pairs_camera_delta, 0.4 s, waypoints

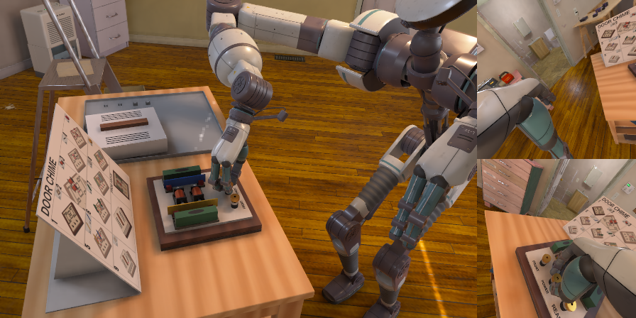R -25 65 1075, -4 81 58, -58 45 -68, 13, tips 21 41 152, 34 74 154, 8 74 154. L 304 89 663, -5 82 57, 72 -37 59, 119, tips 22 14 152, 30 -130 154, 6 -130 154. Base. Camera 732, 5 -82 -57

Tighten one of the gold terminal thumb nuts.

R: position x=+1 y=+1 z=-2 rotation rx=-1.8 ry=+35.5 rz=+25.8 grip=-13 thumb thumb_x=+3 thumb_y=+15 thumb_z=-5 index index_x=-2 index_y=-9 index_z=-3 middle middle_x=+0 middle_y=-7 middle_z=-3 | L: position x=+0 y=+0 z=+0 | base forward=+0 left=+0 turn_left=+0.0
